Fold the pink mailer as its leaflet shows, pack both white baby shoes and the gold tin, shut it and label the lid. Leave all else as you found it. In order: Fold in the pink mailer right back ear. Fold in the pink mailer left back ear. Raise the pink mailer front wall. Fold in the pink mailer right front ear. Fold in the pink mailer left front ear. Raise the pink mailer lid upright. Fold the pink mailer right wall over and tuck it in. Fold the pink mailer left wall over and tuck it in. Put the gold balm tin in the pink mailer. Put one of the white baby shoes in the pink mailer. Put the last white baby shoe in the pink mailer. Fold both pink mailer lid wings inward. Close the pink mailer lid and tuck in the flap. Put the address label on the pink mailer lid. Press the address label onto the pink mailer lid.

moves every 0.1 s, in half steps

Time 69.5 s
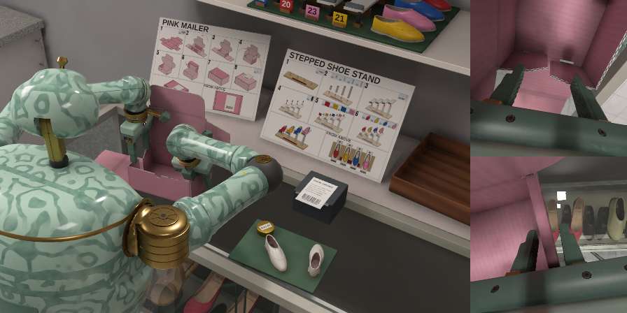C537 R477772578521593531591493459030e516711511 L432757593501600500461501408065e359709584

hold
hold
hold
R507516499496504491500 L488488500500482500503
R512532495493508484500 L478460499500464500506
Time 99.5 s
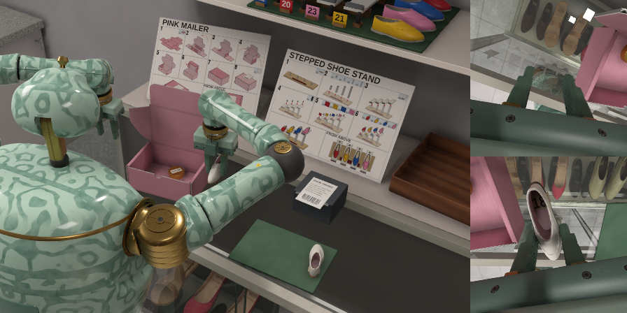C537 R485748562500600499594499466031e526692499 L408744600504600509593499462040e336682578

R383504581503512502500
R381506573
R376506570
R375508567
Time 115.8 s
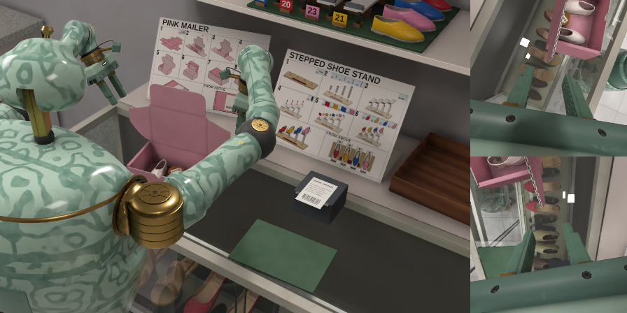C537 R505727583486599503537502593039e511684510 L416725619548585478463497407040e354710576

hold
hold
hold
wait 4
R481512505 L518512492500502500497
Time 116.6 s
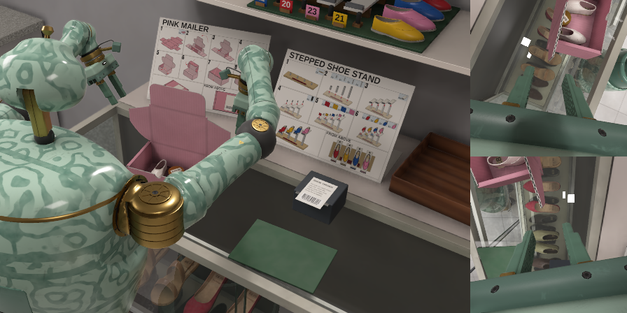C537 R505727583486599503537502593039e511684510 L416725619548585479463498407040e353710576

R464526512500498500493 L537526484501504498492
R454532516 L546532480
R454528516500498500494 L545528482500502500496
R461520512 L537518484500502500500
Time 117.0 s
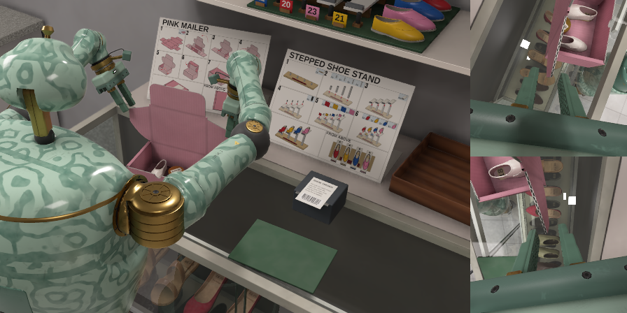C537 R497733586486599503536502593028e507688513 L424731616548585478461498408028e359714574

R474510509 L523510488
R486502504 L511504492
R496498500502500501472 L505500496500500500472
L501498498
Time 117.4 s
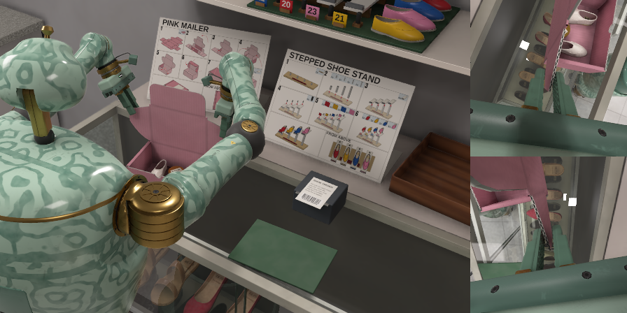C537 R493735588485599503536502593002e505688514 L428732615548585478461498408002e361715573

R501498498500500500500
hold
R497498496500506500500 L497498496500494500500
R493498484500534500500 L495498484500466500500
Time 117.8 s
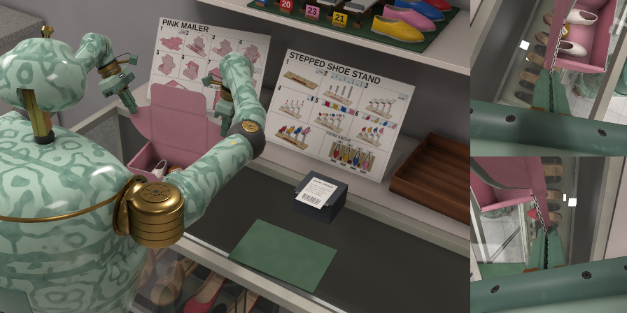C537 R493735588485599503536502593002e505688514 L428732615548585478461498408002e360715573

R483498472498566499500 L493498468502434501500e444556478
R475498467499582497500 L494498458502420501500e442558472
R471498470498582499500 L500498459499418502500e455542477
R469500473500578500500 L506500460500422500500e470528483
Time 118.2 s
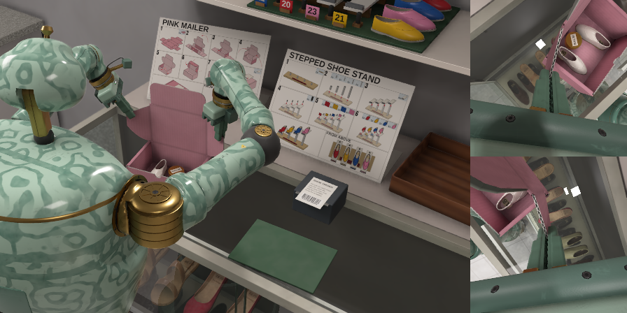C537 R490734583490599509574501567002e514687507 L426732608552585503506499400002e349726568

R466500479501578498500 L511500460503422499500e485518487
R465500485501578498500 L514500462503424499500e505506496
R465500489500576500500 L520500465500426500500e523496504
R464500496500574500500 L526500471500428500500e541490509
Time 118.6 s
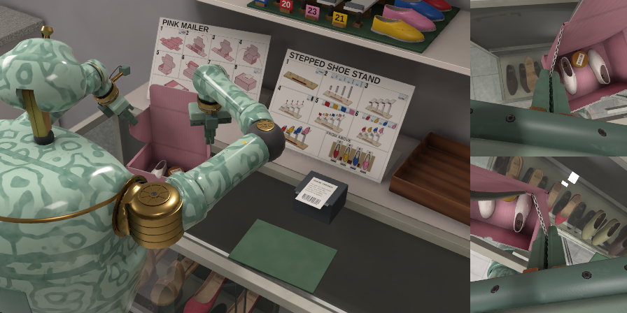C537 R482735578498599514600500509002e515682506 L429732600541585534565500424002e349728567

R463500500503574499500 L528500475502426497500e552484509
R465504501508570498500 L526504474506432494500e554488505
R467506497515562497500 L522506473512440491500e549496498
R474516490527540492500 L511514472524460486500
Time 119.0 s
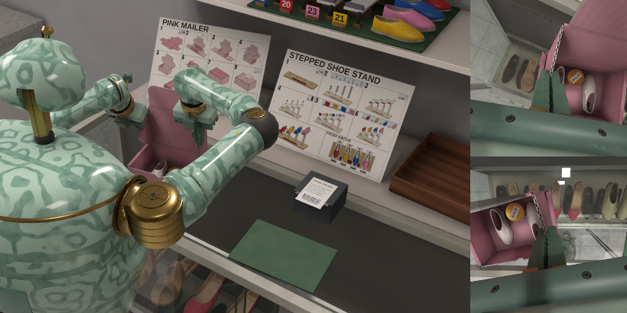C537 R475735578507598517593500464002e512676508 L434733595523583551592499460002e360726568

R482524479537520487500 L502524469536482481500
R486532472544506483500 L492530466543494481500
R489534471545500482500 L488534468547500483500
R491538474542494478500 L487536474546506484500e439508493
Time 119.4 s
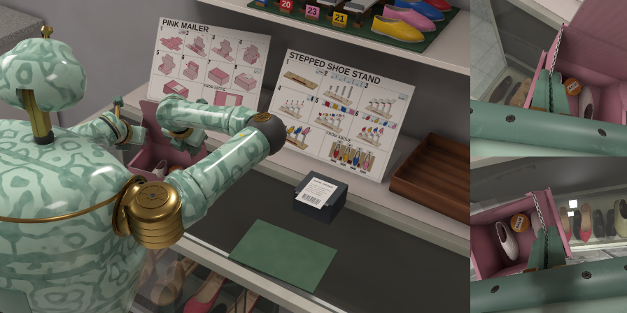C537 R472741573521586547588505452002e516678505 L433739588525559577596494473002e353734562

R494538478541490477500 L487538479546512487500e439494502
R499536481534486476500e503536499 L487536483543516492500e449488506
R502530485527486476500 L486532488539516497500e460488505
R500518491516490484500 L492518493523510499500
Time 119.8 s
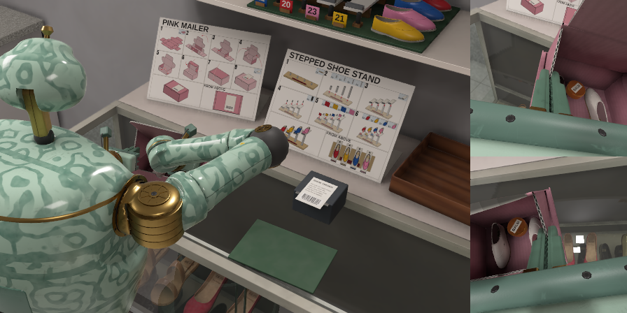C537 R472749569529565570592501461002e517686504 L430747585536530588593497462002e342732563

L497506496
hold
hold
R499498502498498499518
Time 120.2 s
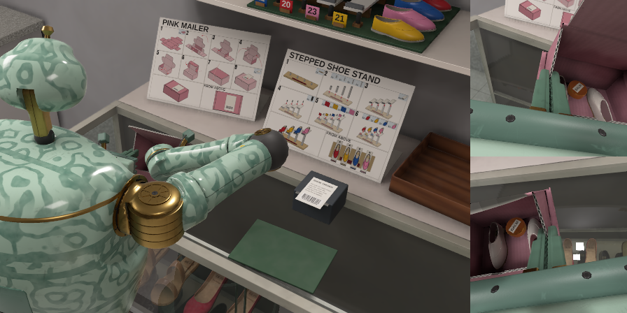C537 R472750569529563572593500462002e517687504 L430748585538527589592499461002e342732563

hold
hold
hold
R498488487
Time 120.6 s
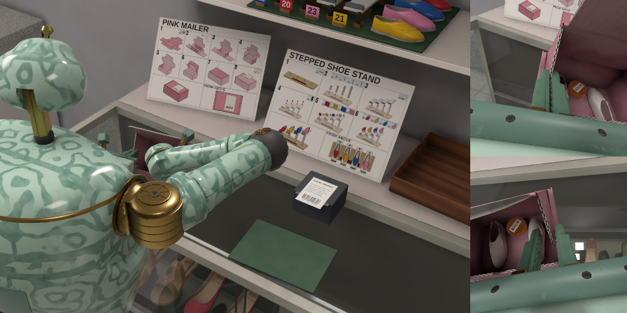C537 R471750569529563572593500463020e517687504 L430748585538527589592499461002e342732563

R487466463
R507450447
R557446447e554458432
R571450464498510512500
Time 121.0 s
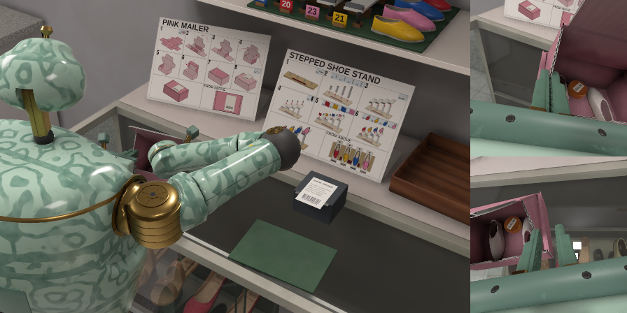C537 R477740559529563572593500463020e523682497 L430748585538527588592499461002e342732563

R536454486496526536500 L500500500500500500500
R499458502492536555500
R484458507489540565500 L497500501
R484458507486542566500
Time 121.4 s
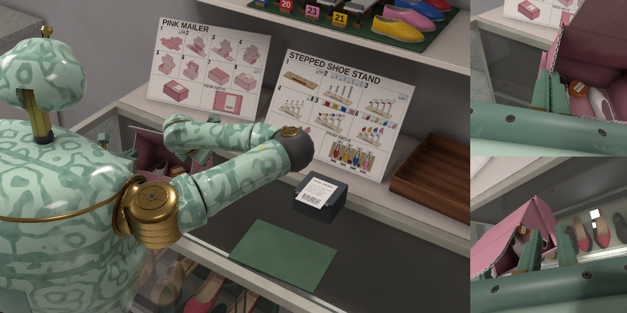C537 R478731559517577561573531440020e529676488 L430748585538527588592499461002e341732563

R484458505485542567500
R479456504483540571500
R478456506481540574500
R475456507478540580500
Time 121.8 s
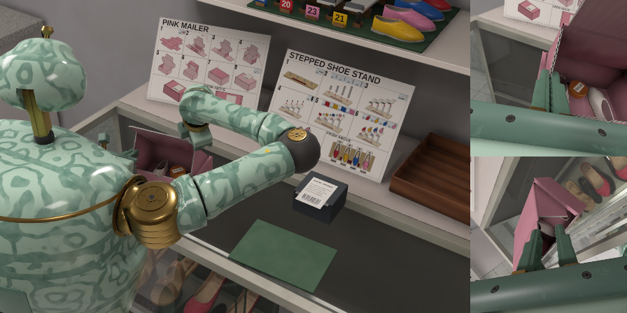C537 R473722560490587548529549418020e531673484 L430748585538527588592499461002e342732563

R473456508475538580500
R469454510471534585503
R464456514466532589500
R459468520457530593500
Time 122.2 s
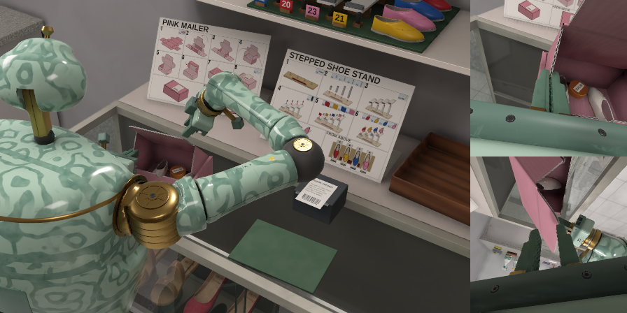C537 R468713562453580538485535408023e533676481 L430748585538527588592500461002e341732563

R455486523449526595500
R459496520443522597500
R466496515441520597500e488596516
R480496507455514576500e489592503
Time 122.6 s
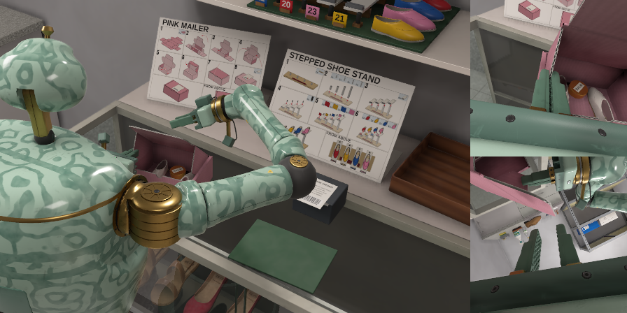C537 R460711567411539523464469412023e531691485 L430748585538527588592500461002e341732563

R492500502478508538500e494554499
hold
R495500497
hold
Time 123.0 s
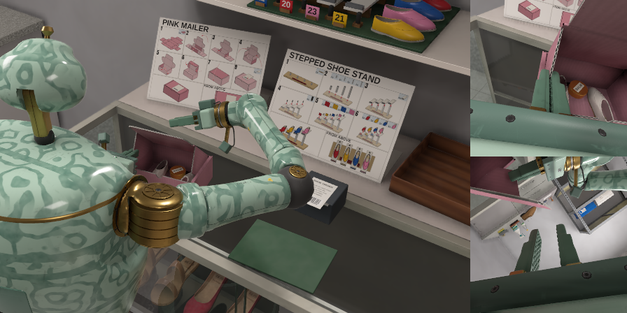C537 R459710567408531523465462414023e530698485 L430748585538527588592499461002e342732563

Le493514487
L500500500e487540463
Le484560443
Le485566432
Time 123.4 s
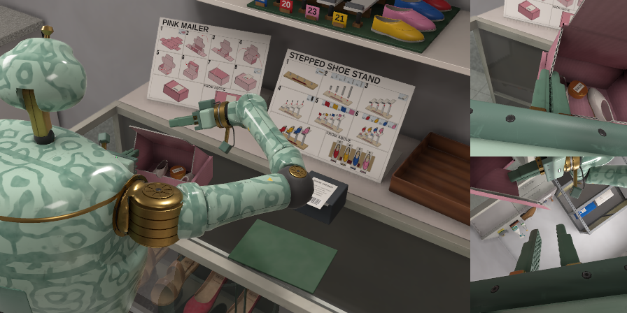C537 R459711567408531523465462414023e530698485 L430748585538527588592499461002e339739557

L499500497e491564426
Le496560422
Le501558416
L499500497e509554411
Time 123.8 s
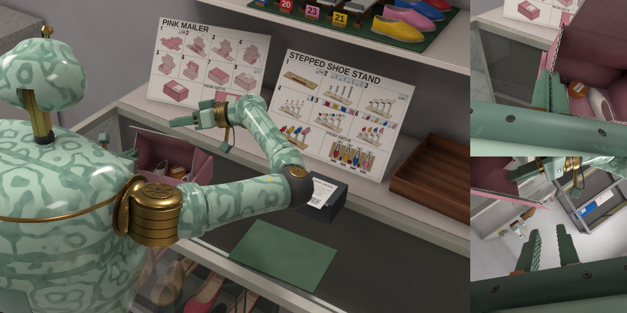C537 R459711567408531523465462414023e530698485 L430748585538527589592499461002e339751541

Le515550405
L500500496e522544400
Le528536401
L497500496e521524429
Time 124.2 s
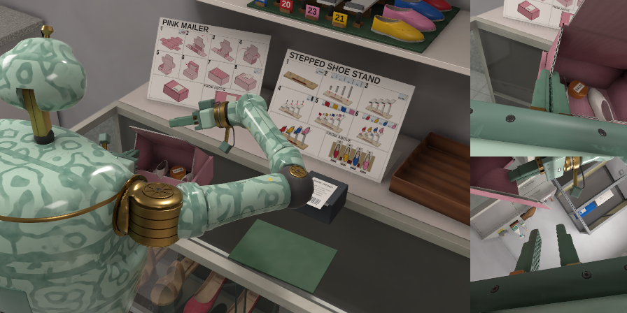C537 R459711567408531523465462414023e530698485 L430748585538527589592499461002e343760522

Le510510469
hold
hold
hold
R495520488503500499500 L500498500
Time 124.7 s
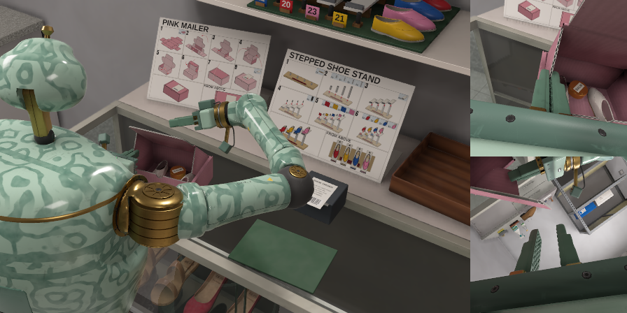C537 R459711567408531523465462414023e530698485 L430748585538527589592499461002e344761518

R493538480506500497500 L499496502
R495538481506500497500
R496526486509500496500
R492530482533500486500
